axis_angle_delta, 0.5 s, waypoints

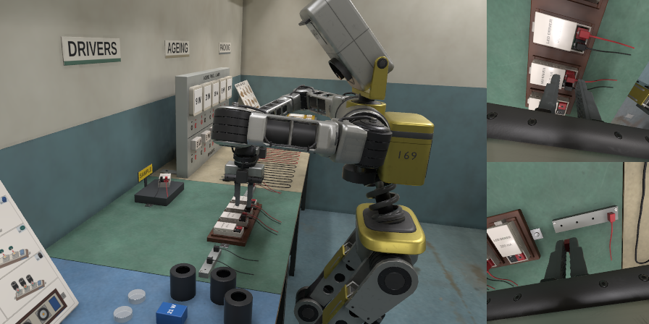R 381 -219 82, 0 0 -100, 0 -100 0, 8. L 362 23 83, 0 0 -100, -100 0 0, 25. Base. Camera 148 1097 545, 19 -94 -29, -98 -21 4

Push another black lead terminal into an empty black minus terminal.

right position: -2.4 9.5 -0.4; rotation: 0.28 0.96 -0.01 0.2; gripper: 0.0
left position: 1.9 11.7 -0.1; rotation: 0.75 0.66 -0.04 0.1
base: 0.0 0.0 0.0
